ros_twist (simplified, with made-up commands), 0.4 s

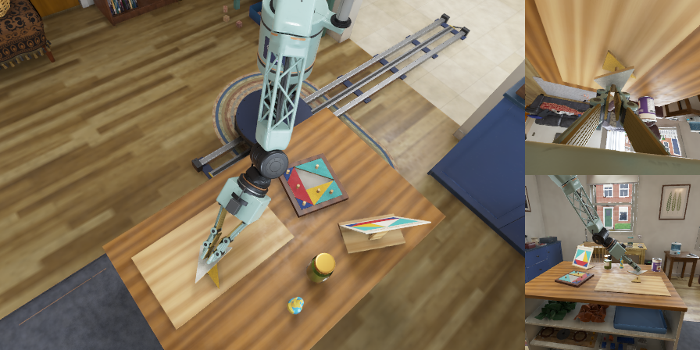R 1070 314 105, 73 -8 -67, 11 99 0, 9. Base. Camera 1285 527 1099, -46 -20 -86, -52 85 9

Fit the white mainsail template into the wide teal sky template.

twist: {linear: {x: -0.100, y: 0.029, z: 0.000}, angular: {x: 0.00, y: 0.00, z: 0.48}}
gripper: {position: 0.007}
cmd_vel: {linear: {x: 0.000, y: 0.000}, angular: {z: 0.000}}
